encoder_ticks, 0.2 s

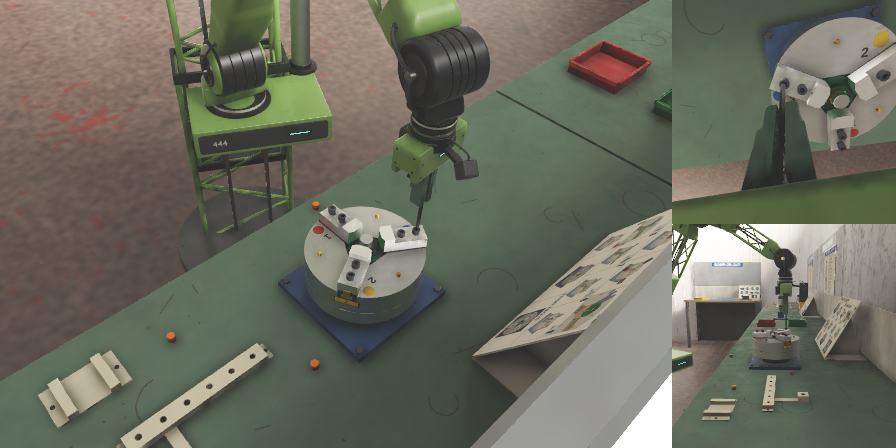R joints -16 26 97 0 57 -15, 782 207 197, 0 0 -100, 52 -85 0, 5. Torso joints 567. Base. Camera 1393 -103 838, -67 19 -72, 25 97 2
1866,2339,3156,2050,2697,1872,5,567,0,0,2048

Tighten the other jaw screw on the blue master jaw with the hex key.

1868,2339,3155,2050,2698,1638,0,567,0,0,2048
